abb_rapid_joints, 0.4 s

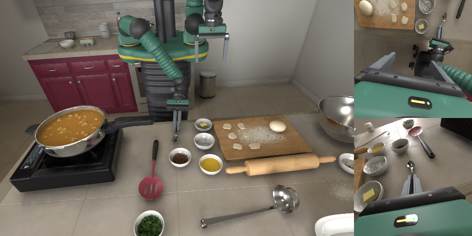R joints -26 77 30 94 -132 66 -33, 548 124 17, 82 -1 -57, -2 -100 0, 6. L joints 13 4 0 117 0 59 -14, 394 279 301, 0 0 -100, 0 -100 0, 110. Torso joints 795. Base. Camera 1267 225 626, -79 -11 -60, -9 99 -5
T_ROB_R: MoveAbsJ [-25.6,76.9,30.1,93.8,-132.2,66.4,-33.4], vmax, fine, tool0;
T_ROB_R: g_MoveTo 6.1;
T_ROB_L: MoveAbsJ [13.3,4.2,-0.2,116.7,0.0,59.1,-13.5], vmax, fine, tool0;
T_ROB_L: g_MoveTo 110.0;
Set_torso [795.5];
Set_base [0.0,0.0,0.0];

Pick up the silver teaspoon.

T_ROB_R: MoveAbsJ [-24.6,73.2,31.2,96.8,-130.0,65.8,-34.2], vmax, fine, tool0;
T_ROB_R: g_MoveTo 0.0;
T_ROB_L: MoveAbsJ [13.3,4.1,-0.2,116.8,0.0,59.1,-13.5], vmax, fine, tool0;
